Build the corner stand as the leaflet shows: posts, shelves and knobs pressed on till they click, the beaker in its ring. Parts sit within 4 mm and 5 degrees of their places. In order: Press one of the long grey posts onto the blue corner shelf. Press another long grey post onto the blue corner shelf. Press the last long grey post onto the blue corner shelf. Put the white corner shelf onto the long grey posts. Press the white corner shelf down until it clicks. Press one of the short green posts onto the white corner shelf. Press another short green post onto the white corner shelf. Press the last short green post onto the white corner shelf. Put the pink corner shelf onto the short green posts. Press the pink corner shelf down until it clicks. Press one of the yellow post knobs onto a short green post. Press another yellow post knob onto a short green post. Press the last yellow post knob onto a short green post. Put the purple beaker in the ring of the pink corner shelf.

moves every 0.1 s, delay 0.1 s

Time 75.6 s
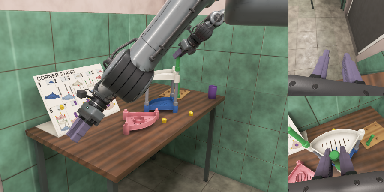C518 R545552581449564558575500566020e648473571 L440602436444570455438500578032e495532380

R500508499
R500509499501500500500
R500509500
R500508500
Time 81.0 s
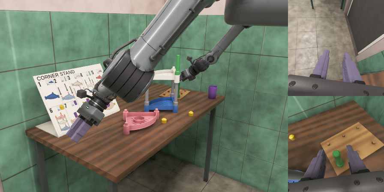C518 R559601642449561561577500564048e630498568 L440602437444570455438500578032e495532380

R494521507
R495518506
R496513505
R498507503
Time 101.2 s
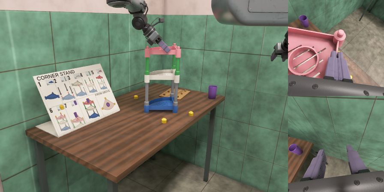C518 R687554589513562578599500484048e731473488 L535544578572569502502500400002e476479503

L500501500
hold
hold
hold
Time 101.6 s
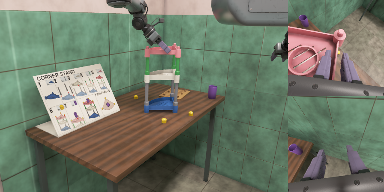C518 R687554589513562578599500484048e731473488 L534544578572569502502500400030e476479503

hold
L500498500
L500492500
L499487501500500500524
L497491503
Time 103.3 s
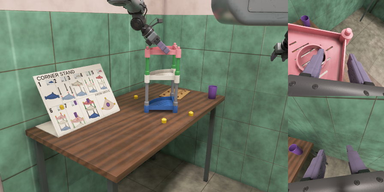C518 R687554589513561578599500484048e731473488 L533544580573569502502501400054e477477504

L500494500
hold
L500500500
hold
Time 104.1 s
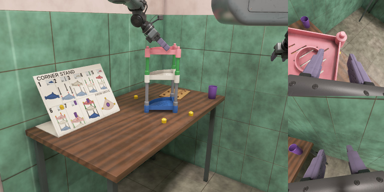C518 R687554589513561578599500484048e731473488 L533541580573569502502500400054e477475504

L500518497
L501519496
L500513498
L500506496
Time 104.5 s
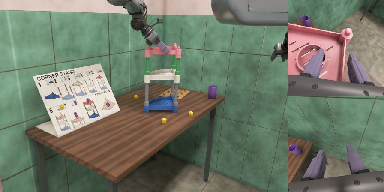C518 R687554589513561578599500484048e731473488 L533545580573568503502502400055e477477504

L500498494
L500491495
L500485499
L500488501
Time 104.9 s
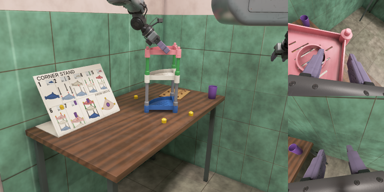C518 R688555589513562578599500484048e731473488 L533543579573569502502501400054e477476504

hold
hold
hold
hold
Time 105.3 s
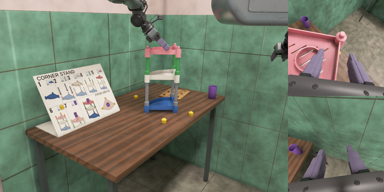C518 R687554589513561578599500484048e731473488 L533540579572569502502500400054e477475504

L500502500
L500505500
L500506500
L500507499
L500509498
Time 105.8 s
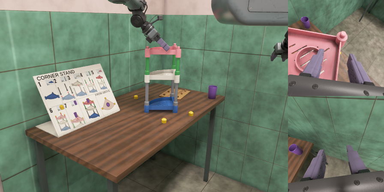C518 R687554589513561578599500484048e731473488 L533541580573569502502501400054e477475504

L500511497
L500513496
L500515496
L500517495
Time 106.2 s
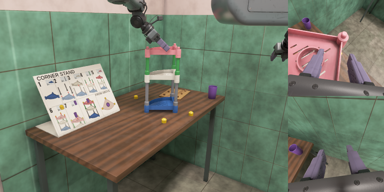C518 R687554589513561578599500484048e731473488 L533541581573568503502503400054e477476504

L501508498
L500508497
L500510497
L500512496
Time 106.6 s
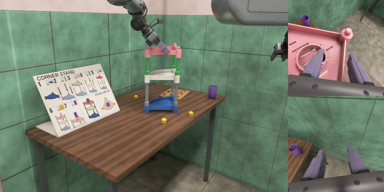C518 R687554589513561578599500484048e731473488 L533545580573569503502502400055e477477504

L500513495
hold
L500513493
hold
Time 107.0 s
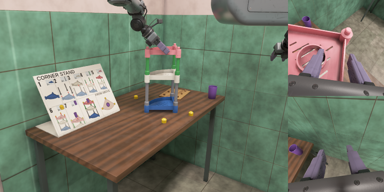C518 R687554589513561578599500484048e731473488 L533545581573568504502504400055e478477504

hold
L500506497
L500500502
L500494502
L500488501
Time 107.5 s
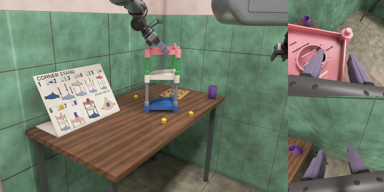C518 R688554589513562578599500484048e731473488 L533545582573569502502501400054e479477506

L500482501
L500480500
L500487500
hold
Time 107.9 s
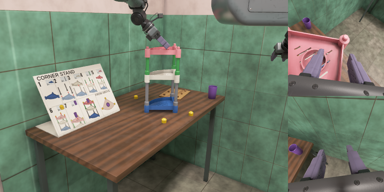C518 R687554589513561578599500484048e731473488 L533537582572569502502500400054e479473506

hold
hold
hold
L503490494500496500500
L507481485500492499500
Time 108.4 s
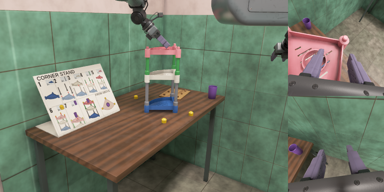C518 R687554589513562578599500484048e731473488 L533537582572569502502500400054e479472506

L509489473500488499500e462519460
L514504465501485499500e462528453
L517517462501485499500e470529455
L519526465501486499496e479524461
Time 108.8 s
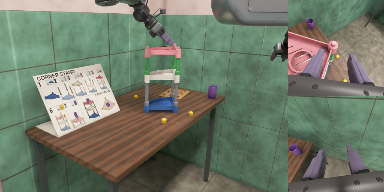C518 R687554589513562578599500484048e731473488 L538534572571568514519501402054e465480490

L520534473500486499500
L520541480500486498500
L519545486501487498500
L517548490501487499500
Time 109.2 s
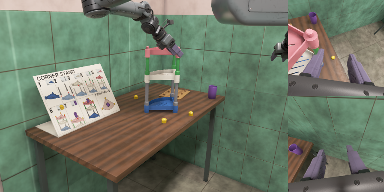C518 R687554589513562578599500484048e731473488 L547548559568567530540501408050e459490477

L516549495501487499500
L516550497501488499500
L516551499501488499500
L515551501501488500500
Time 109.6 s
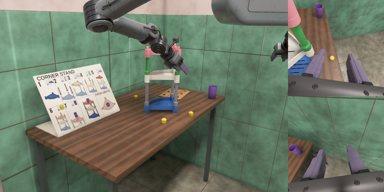C518 R687554589513562578599500484048e731473488 L554569557562566543557501418050e462502473

L515551503500488500500
L515551505500488499500
L514551508501489499500
L513551509501489500500
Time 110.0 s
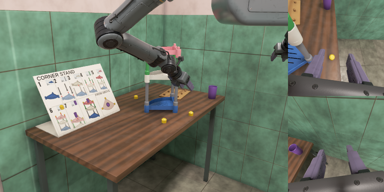C518 R687554589513562578599500484048e731473488 L561591558553565554571499430050e472516473

L512549511501489500500
L511546513501490500500
L509537512501492500500
L507526509501495500500
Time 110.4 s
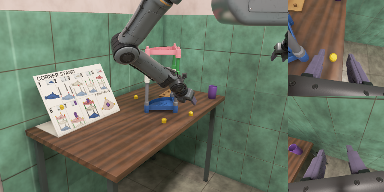C518 R688554589513562578599500484048e731473488 L566613563544564563582499443050e487529474

L503514505501497501500
hold
hold
hold
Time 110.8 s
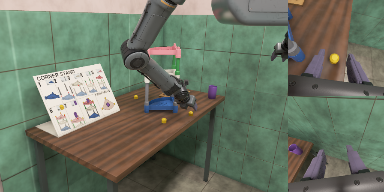C518 R688554589513562578599500484048e731473488 L567620565541564566585500447050e494533475

L503510505500501500500
L505520509
L507521509
L505517507499500500500
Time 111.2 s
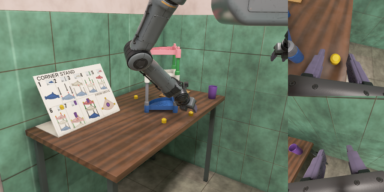C518 R687554589513561578599500484048e731473488 L568624567541564565585500447050e498535477

L502509504
L500502501500500500500
hold
L500500499500500500460
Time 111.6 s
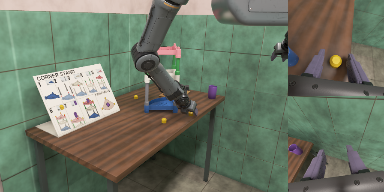C518 R687554589513561578599500484048e731473488 L570629569541564565584500447050e503536479

L500500501500500500460
L500500501500500500460
hold
L500500500500500500460
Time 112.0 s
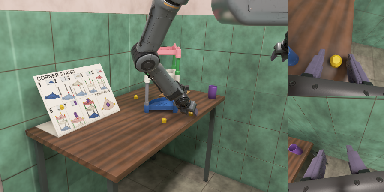C518 R687554589513562578599500484048e731473488 L570629569541564565584500446048e503536479

L500500500500500500467
hold
hold
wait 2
L500485500500499500500
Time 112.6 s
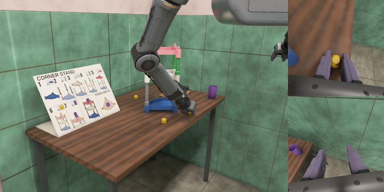C518 R687554589513562578599500484048e731473488 L570629569541564565584500446025e503536479

L499469500
L498458501500499500500
L499453501500498500500
L499450501500497500500
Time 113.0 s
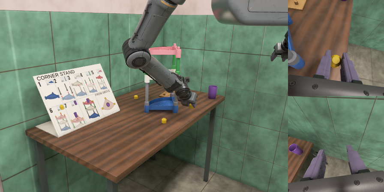C518 R687554589513562578599500484048e731473488 L569614569540564566586500448025e495533478

L499449501500497500500
L499449502500497500500
L499450503500497500500
L499450502500497500500
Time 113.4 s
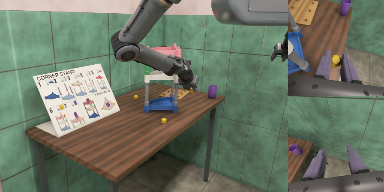C518 R687554589513562578599500484048e731473488 L569592570537564567588500452025e485526477

L499449502500497500500
L498449502500497500500
L498449503500497500500
L497450503500497500500
